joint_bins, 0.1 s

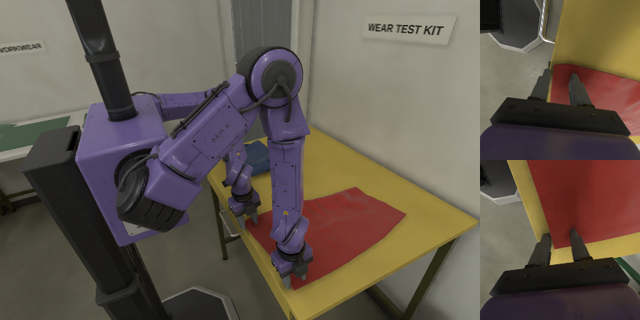R joints 133 0 -9 133 -53 11 129, 348 -295 855, 10 0 -99, 99 2 10, 39. L joints 87 6 67 109 -82 -84 46, 323 -57 860, 9 0 -100, 99 8 9, 38. Torso joints 803. Base. Camera 97 -627 1502, 30 79 -53, 91 -40 -8

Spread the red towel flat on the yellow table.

127 129 128 126 128 127 128 89 128 128 128 126 128 128 127 87 128 128 128 128
